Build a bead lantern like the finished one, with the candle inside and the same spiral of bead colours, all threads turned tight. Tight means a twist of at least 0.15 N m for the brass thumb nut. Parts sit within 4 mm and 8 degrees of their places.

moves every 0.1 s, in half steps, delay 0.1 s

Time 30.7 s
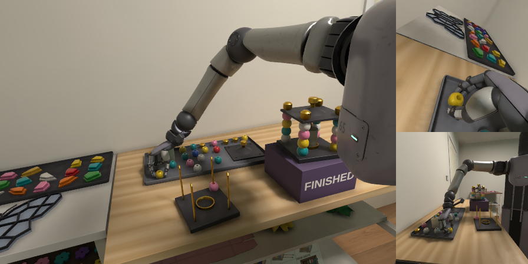C521 R459601419494594467401500517023t512521605i520556606m506557606r492534555e532505415

R514412485500494500500t502514496i499494498m499495497r500500497
R529392472500486500500m499494498
R548390455500476500500i499493498
R565398441500468500500t501513497m500494498r500500498e547400489
R578414430499460498500r500500498
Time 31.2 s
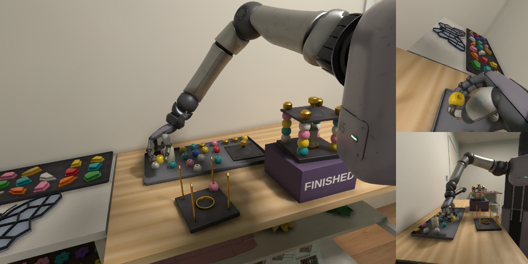C521 R464584414496594467400499509021t513522604i520555605m505557605r492534552e537491415

R586428421499456498500r500500498
R588444416499452498500
R590454415499452498500r500500498
R593464412499450498500
R594470410499452498500
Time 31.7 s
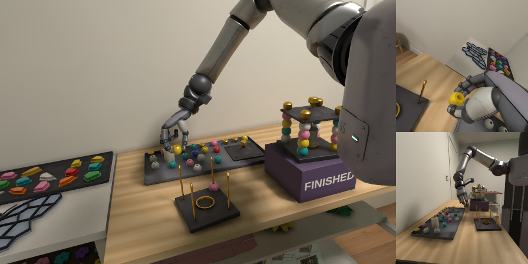C521 R481571399507594467402500478021t513522604i520555605m505556605r492534549e547476413

R598478407500452500500r500501498
R599484404500454500500
R601490403500458500500
R598498407499466498500
R586508421499478498500r500501500
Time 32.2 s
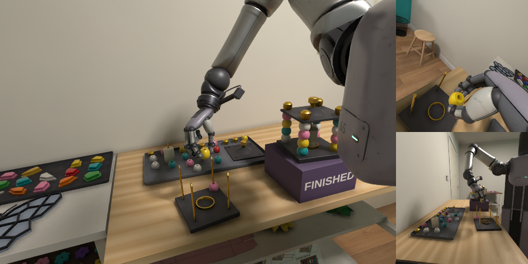C521 R503567378517594472415500447021t513522604i520555605m505556605r492535547e558467410

R566514438499488498500
R540514462
hold
hold
hold
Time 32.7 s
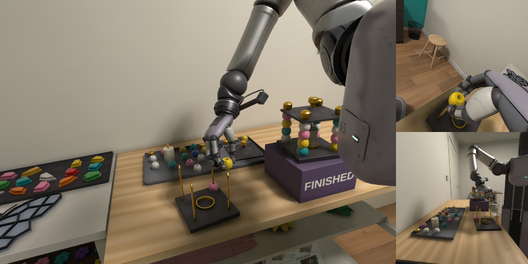C521 R512569370519594472418500443021t513522604i520555605m505556605r492536547e561468411

hold
R501504496
R500512494
R500520494
R499528496
R499538498
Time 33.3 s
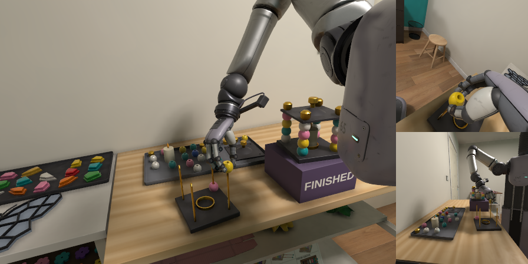C521 R512572370520594472418500443021t513522604i520555605m505556605r492536547e559471413

R499552498
R501572497
R499588498
R499598498
R500598500
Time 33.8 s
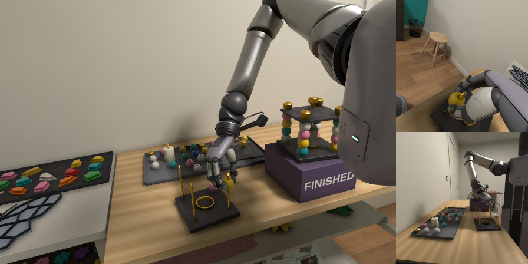C521 R512587370520594472418500442021t513522604i520555605m505556605r492536547e555485420

R501582497
R501562497t501510498i499495499m500495499
R501538497t500503500i500498500m500498500
Rt500499500i500501500m500501500
Rt500498500i500502500m500502500
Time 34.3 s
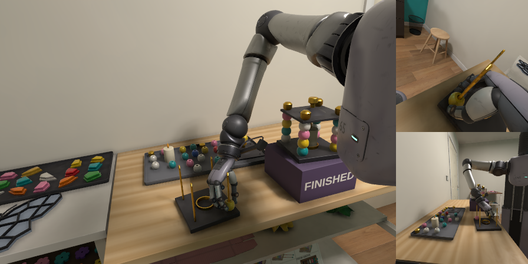C521 R512599370520594472418500443023t513521605i520556605m505557605r492536547e553498423

Rt500497500i500503500m500504500
R499500498t500496500i500504500m500505500
Rt500496500i500505500r500499504
Ri500504500r500498505
Rm500501500r500498506
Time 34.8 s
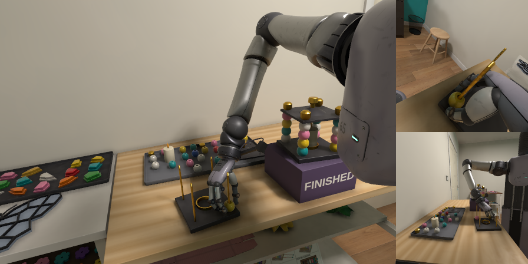C521 R512600370520594472418500443033t512516605i520562605m505562605r492535550e553498423

R499486498r500499504
R499462498i500501500r500500503
R499432498e507430483
R501408497e514406472
R500392500500500500500r500500501e521390461
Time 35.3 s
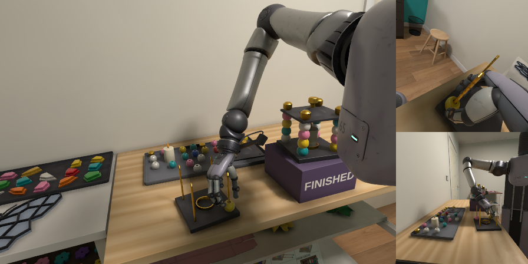C521 R512591370519594472418500443034t512516605i520563605m505563605r492534555e554489421

R499380503e527380449
R490392527500504500500e530392446
R475420565500508500500
R463452599500520500500
R455476618500532500500
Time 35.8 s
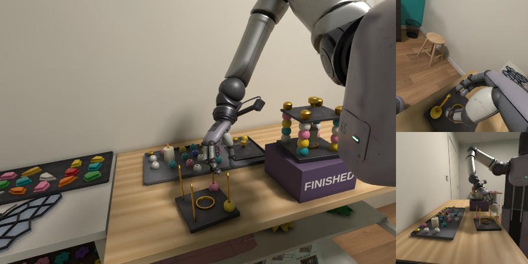C521 R510573376518594472417500445034t512516605i520563605m505563605r492534556e559472413

R456492622500542500500
R458500615500546500500
R462506607500548500500
R462508601500548500500
R464510596500548500500
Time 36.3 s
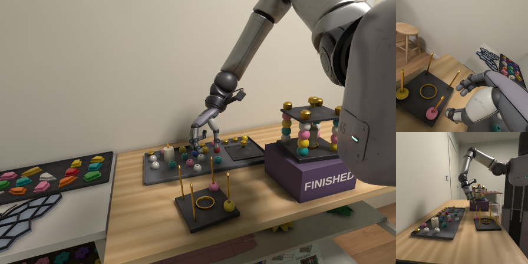C521 R500572401508594467403500475034t512516605i520563605m505563605r492534556e562473415

R466512594500548500500
R467514591502550499500
R467516591502550499500
R465518592503550501500
R466520594501550502500
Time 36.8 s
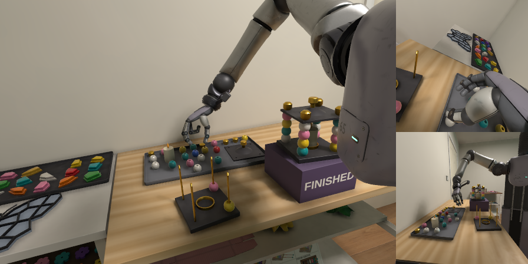C521 R492575421497594466400500509034t512516605i520563605m505563605r492534556e562478418

R464526596501548502500
R464530600500548500500
R461542604502546499500e463550514
R459554606502544499500e453566516
R463564592503534501500e452574514
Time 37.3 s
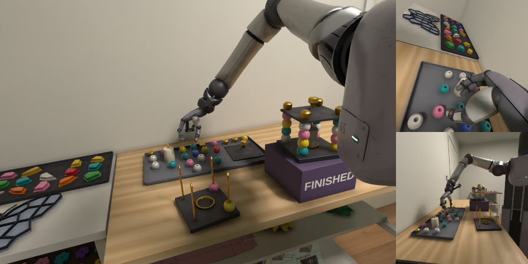C521 R484582442486594469409500541034t512516605i520563605m505563605r492534556e556488421

R473568570501522502500e462578513
R485556543
hold
hold
hold
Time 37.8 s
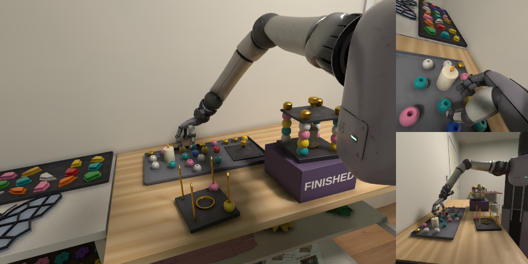C521 R481592452483594470413500550034t512516605i520563605m505563605r492534556e551499423

R501500497
hold
hold
R497512491
R494526483
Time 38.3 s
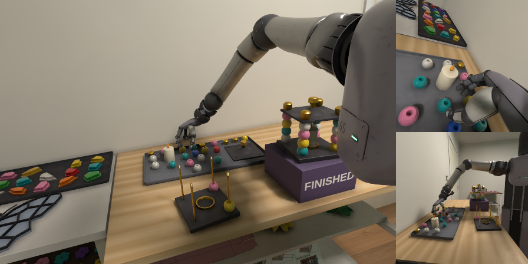C521 R481593451482594470413499550034t512516605i520563605m505563605r492534556e551499423

R494538481
R496542487
R497538492501502497500
R499530496t500505500i500496500m500496500
R501520496i500495500m500495500
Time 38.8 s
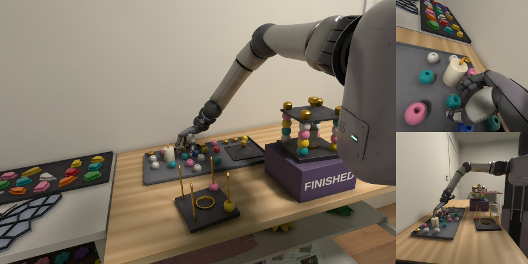C521 R480601449483594471413500550033t513517605i520563605m505562605r492534556e550505423

R501510497500500500500t500505500i500495500m500495500
Rt500505500i500495500m500495500
R499494498t500501500i500499500m500499500
R501470497t500506498i500498499m500498499r500500499
R499442492t501511497i499496499m500496498r500500497
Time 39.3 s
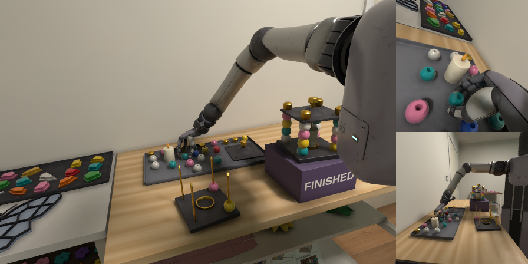C521 R480601449483594471413500550024t513521605i520557605m505558605r492534555e550506423

R501410477500494500500t501514496i499494498m500494497
R504392454500490500500t501512497m500493498
R510390429500482500500t501512497i499493499r500500498
R513400407500474500500r500500498
R516416389500468500500r500500498
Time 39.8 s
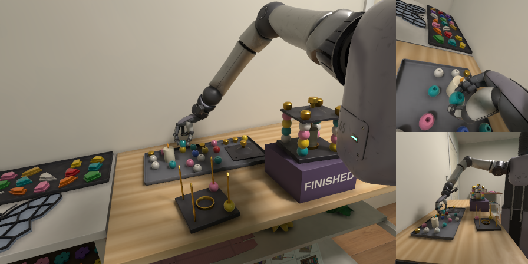C521 R480582439485594469410500543021t513523604i520556605m505557605r492534552e555488421

R517430379500462500500r500500498
R516442370500458500500e513434470
R516452364500456500500r500500498
R515460362499456498500
R515468360499456498500
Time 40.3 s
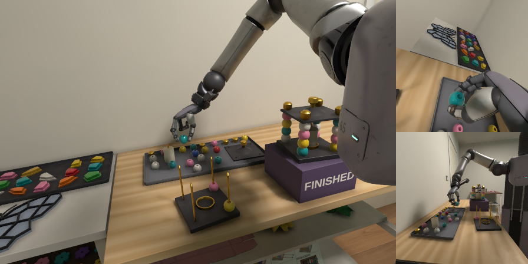C521 R484570414494594467401500516021t513523604i520556605m505557605r492534549e558475415

R517474360497456499500r500501499
R516480358498456501500
R516486358498458501500
R516492358500462500500
R518498357500468500500r500501499
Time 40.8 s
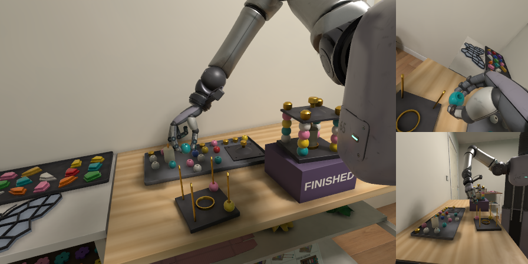C521 R487566385505594467401500486021t513523604i520556605m505557605r492535548e556470412

R517506362500474500500
R514514382
R512520408
R507516445
hold
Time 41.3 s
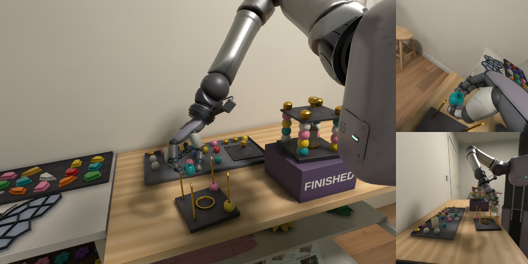C521 R490569363509594468403500475021t513523604i520556605m505557605r492536547e550475413

R501502489
hold
R501500496500498500500
hold
hold
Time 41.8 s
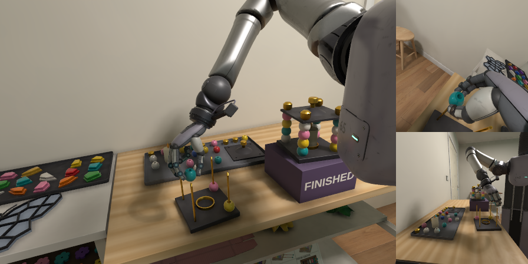C521 R490570362509594467403500474021t513523604i520556605m505557605r492536547e550476414

hold
R500506500
R499514498
R499522498
R501528497
R501540497
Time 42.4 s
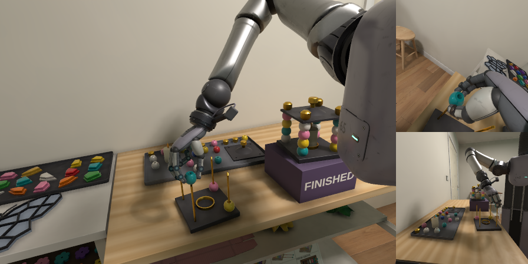C521 R490572362509594467403500474021t513523604i520556605m505557605r492536547e549478415

R501552497
R499572498
R499586498
R500596500
R502596499e497606522
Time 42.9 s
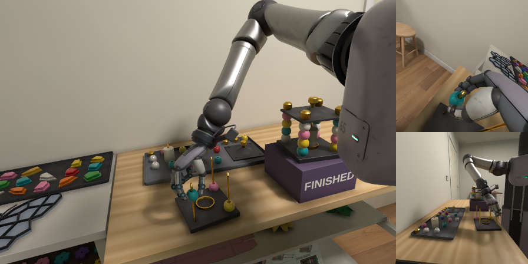C521 R490585361509594467404500474021t513523604i519556605m505557605r492536547e547491420

R502580499
R502560499t500509498i500496499m500495499
R502536499t500503499i500499499m500498499
R501518497t500499500i500501500m500501500
Rt500498500i500502500m500502500
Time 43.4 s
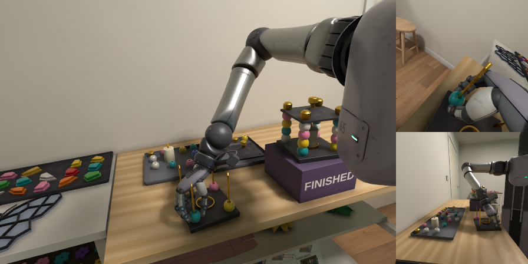C521 R490599362509594467403500474022t513522604i520557605m505557605r492536547e546507422

R499502498t500497500i500503500m500503500
Rt500496500i500504500m500504500
Rt500495500i500505500m500504500r500499504
Rr500498505
Rr500498506
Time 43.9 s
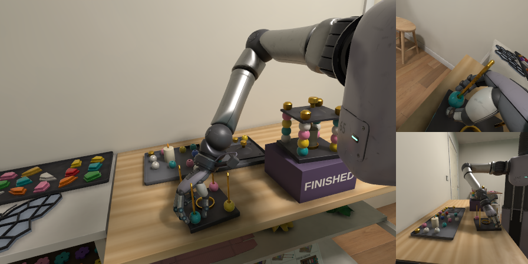C521 R490600362509594467403500474033t512516604i520563605m505562605r492535550e546508422

R501486497r500499505
R501460497
R501430497
R499406498
R500390500
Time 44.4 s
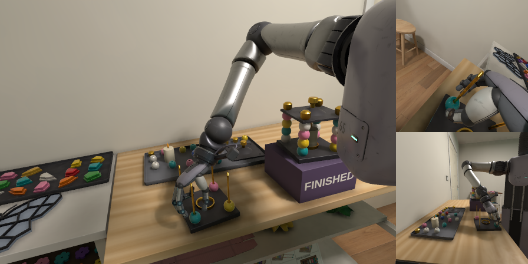C521 R490591361509594467404500474035t512516604i520563605m505563605r492534555e547499422

R501378502
R501380523500502500500
R501396561500504500500
R501426599500508500500
R502456626500512500500
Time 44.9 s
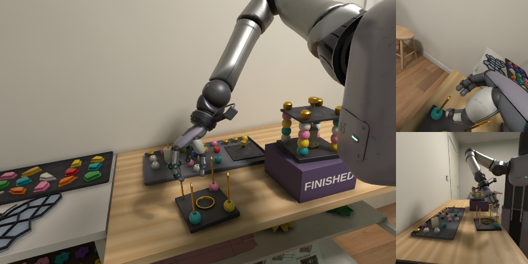C521 R490569369508594467403500475035t512515604i520563605m505563605r492534555e553474414

R502482639500516500500e533466485
R503502642500518500500e522490497
R502518640502518499500e511510509
R504530640502518499500
R505542635502518499500
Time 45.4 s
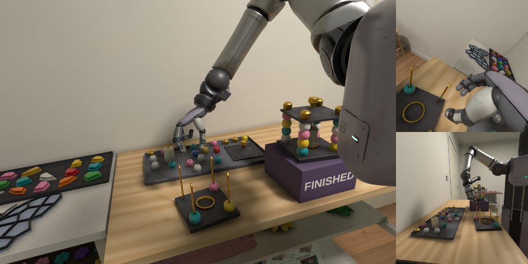C521 R491569398504594466401499487035t512516604i520563605m505563605r492534555e559472414

R504552633500518500500
R504566625500518500500
R504582613500516500500
R502590590502512499500
R504588562502508499500
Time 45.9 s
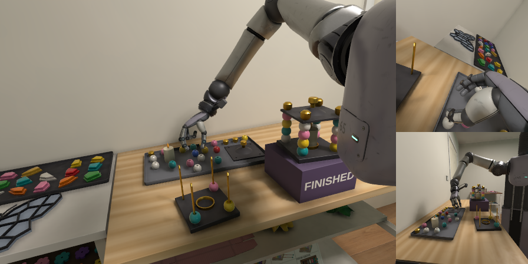C521 R491583423500594465400500498035t512516604i520563605m505563605r492534555e557486421

R503568535
hold
hold
R499502498
hold
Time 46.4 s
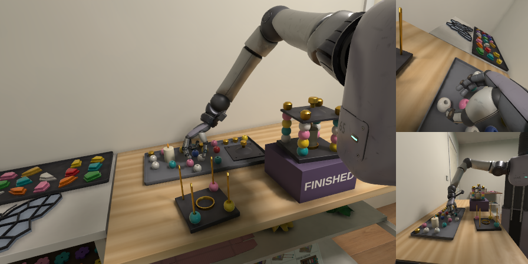C521 R492592427500594466400500500035t512516604i520563605m505563605r492534555e557494423

hold
R499512490
R499526484
R500538481
R501542485
R501538489
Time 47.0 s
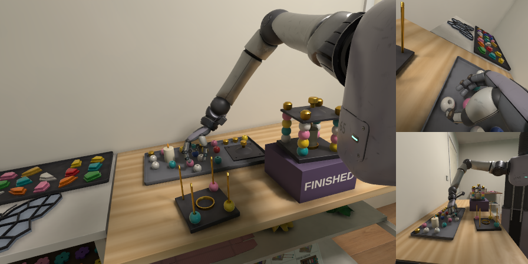C521 R491596425500594466400500500035t512516604i520563605m505563605r492534555e556499424

R500532494t500504500i500496500m500496500
R499520496t500505500i500495500m500495500
R499510498i500495500m500495500
Rt500504500i500495500m500495500
R499494498t500503500i500495500m500495500
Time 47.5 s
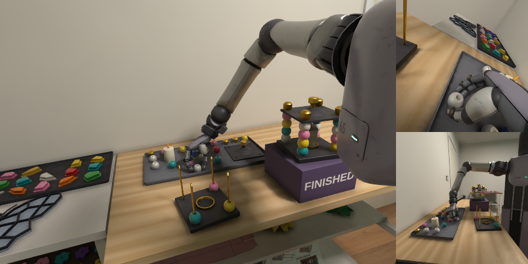C521 R491602424500594466400500500026t513520604i520558605m505558605r492534555e556502425

R499476498t500499500i500498500m500499500
R499452496500498500500t500505499i500498499m500498499e502458493
R498422488500496500500t501511498i499497499m500496498r500500498e504430486
R496400476500494500500t501515496i499495498m500494497e501412478
R492392456500492500500r500500497
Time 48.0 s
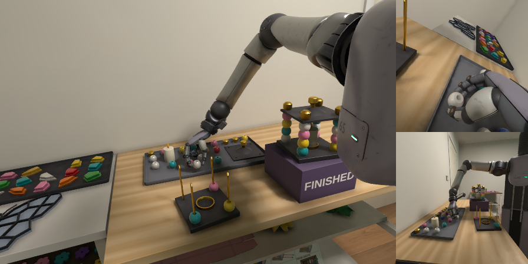C521 R491594424500594466400500499022t513521604i520556605m505556605r492534554e556493423

R487394441500490500500t501514496i499493498m499492497
R482406422499488498500t501513497r500500498
R478420408501486497500r500500498
R476436394500484500500r500500498
R473450387500484500500
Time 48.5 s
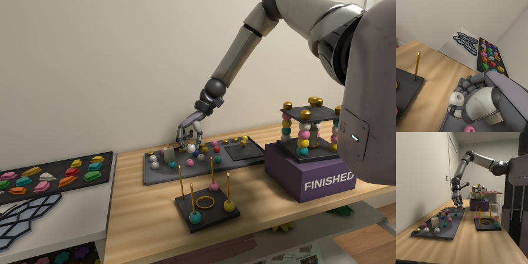C521 R488576412502594466400500492021t513522604i520555605m505556605r492534551e556479417

R474464382500486500500m500493498r500500498
R474478384500488500500
R477492400
R482502422t500514496r500501499
R488504451
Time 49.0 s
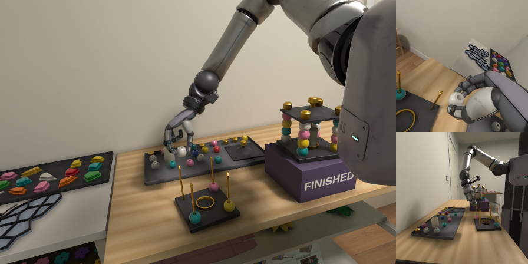C521 R482569388506594467401500483021t513522604i520555605m505556605r492534549e550473412

hold
hold
Rr500501499
hold
hold
R501506497
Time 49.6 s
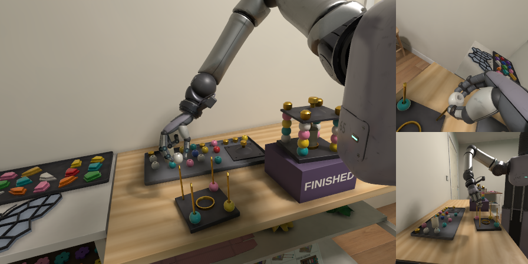C521 R481570384506594466402500483021t512522604i520555605m505556605r492535547e549474412

R503514497
R503522497
R501528497
R501540497
R501552497
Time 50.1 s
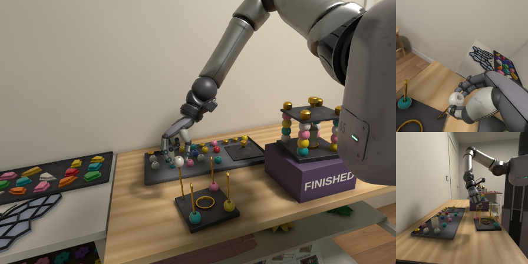C521 R481573383506594466402500483021t512522604i520555605m505556605r492536547e549478415

R499572498
R499586498
R499596498
R501594497
R502580499
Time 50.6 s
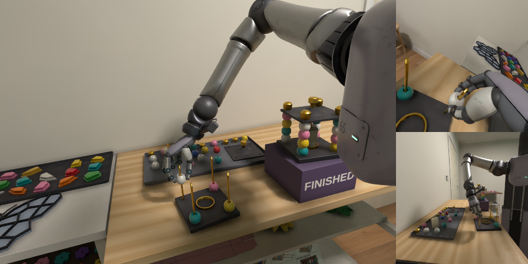C521 R481589383506594466402500482021t512522604i519555605m505556605r492536547e546495421

R502560499t501510497i500496499m500494498r500501500
R502536499t500503500i500499500m500498500r500501500
R501518497t500499500i500501500m500501500r500499500
R501506497t500498500i500502500m500502500r500499500
Rt500497500i500503500m500503500
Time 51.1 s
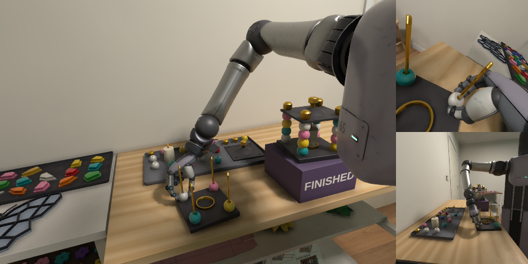C521 R481599383506594467402500483024t512520604i520556605m505557606r492536547e546503422

Rt500496500i500504500m500504500
Rt500496500i500505500m500505500r500499504
hold
Rr500500506
R499486498i500501500r500499505
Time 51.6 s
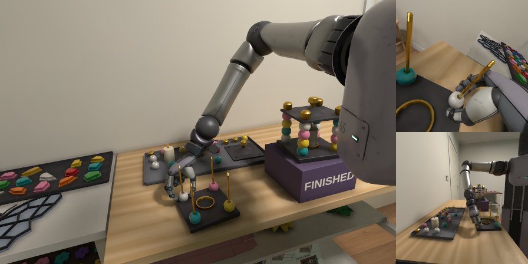C521 R482600383506594467402500483033t512516604i520562605m505562606r492534550e546503422

R499462498i500501500
R499436498t501500500m501500500
R501414497r500500501
R501396497
R502384499e510382459
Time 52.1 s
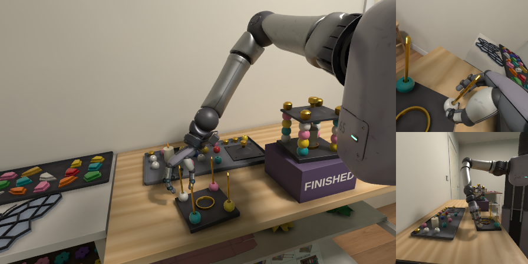C521 R481589383505594466402499483035t513516604i520563605m506563606r492533555e547491420

R503394522500502500500e513392456
R504424562500506500500e518422467
R506460601500514500500e525460487
R508488626499522498500e527492504
R510508633499530498500e526510515
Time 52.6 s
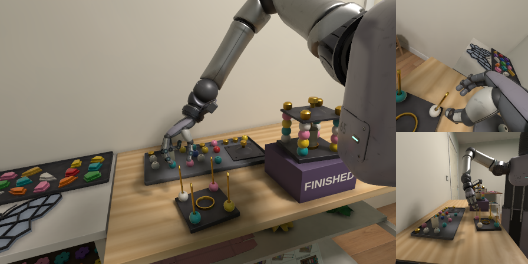C521 R482573394504594466401499487035t513516604i520563605m506563606r492534555e552477415

R512520633502534499500e523524520
R511528629502538499500
R510536627502538499500
R512548625500536500500
R512562618500534500500
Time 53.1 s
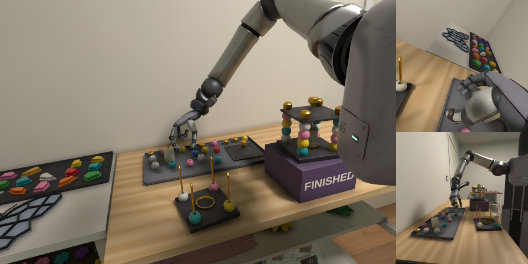C521 R484578421496594466401500511035t513516604i520563605m506563606r492534555e555483419

R509568598500526500500
R506568568502516499500
R504554539502508499500
R501534516
hold
